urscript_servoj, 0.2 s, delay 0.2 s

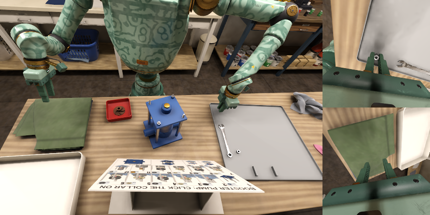R joints 22 35 -9 122 160 141 -134, 445 -315 172, 34 -2 -94, 91 25 33, 38. L joints 39 91 -79 119 82 -60 -21, 256 449 36, -1 0 -100, 96 28 0, 12. Torso joints 389. Base. Camera 770 148 660, -59 -2 -81, -14 99 8
servoj([0.3852, 0.6068, -0.1504, 2.1335, 2.7878, 2.4692, -2.3407]) # right
rq_move(167) # right
servoj([0.6843, 1.5925, -1.3855, 2.0715, 1.4246, -1.0514, -0.3710]) # left
rq_move(227) # left
set_torso([0.389])
set_base([0.000, 0.000, 0.0000])

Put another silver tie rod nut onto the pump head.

servoj([0.3846, 0.6068, -0.1494, 2.1334, 2.7884, 2.4686, -2.3411]) # right
servoj([0.7931, 1.5276, -1.2433, 2.2675, 1.5914, -1.4177, 0.2528]) # left
rq_move(254) # left
